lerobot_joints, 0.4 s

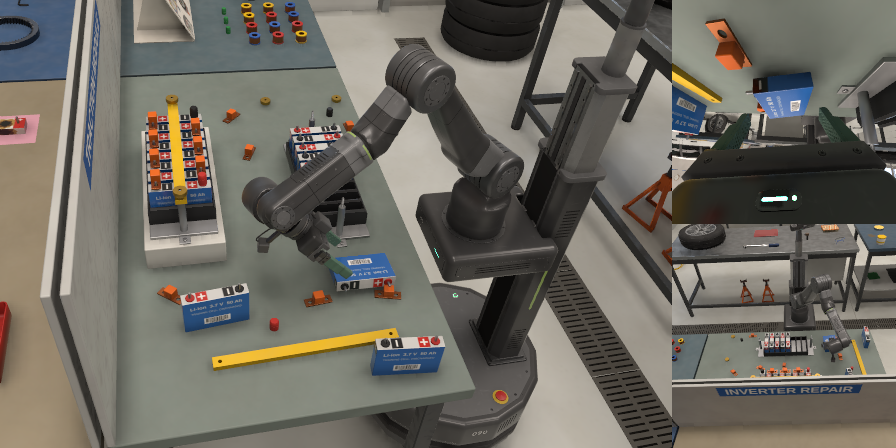R joints -23 49 66 22 105 18, 470 191 63, -71 10 -70, -1 -99 -13, 99. Torso joints 407. Base. Camera 765 1121 1067, -21 -70 -68, -97 21 8
{"j1.pos": -22.5, "j2.pos": 49.0, "j3.pos": 65.8, "j4.pos": 21.9, "j5.pos": 105.3, "j6.pos": 18.0, "grip.pos": 90, "t1.pos": 407.2, "forward.pos": 0.0, "left.pos": 0.0, "turn_left.pos": 0.0}

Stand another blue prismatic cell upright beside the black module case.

{"j1.pos": -23.7, "j2.pos": 48.6, "j3.pos": 71.3, "j4.pos": 22.2, "j5.pos": 100.2, "j6.pos": 17.1, "grip.pos": 90, "t1.pos": 407.2, "forward.pos": 0.0, "left.pos": 0.1, "turn_left.pos": 0.0}
